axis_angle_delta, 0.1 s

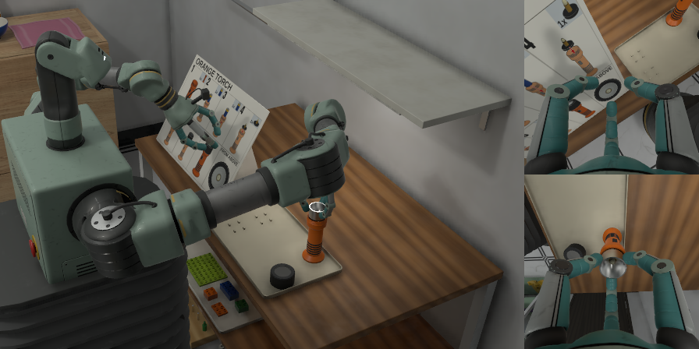R 570 -40 156, 0 0 -100, 85 -53 0, 35, tips 0 -23 146, 23 14 146, -23 13 146. L 446 290 195, 61 -27 -75, -18 -96 21, 43, tips 0 30 147, 26 -15 146, -26 -15 147. Base. Camera -176 -1074 1079, 42 72 -55, 88 -48 3

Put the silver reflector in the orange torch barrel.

right position: 0.0 -0.1 -0.7; gripper: 2.0; thumb: 0.0 0.7 -0.3; index: -0.9 -0.5 -0.3; middle: 1.0 -0.6 -0.4
left position: 0.0 0.0 0.0; gripper: 4.4; thumb: 0.0 -0.1 0.0; index: 0.0 0.1 0.0; middle: 0.0 -0.1 0.0
base: 0.0 0.0 0.0
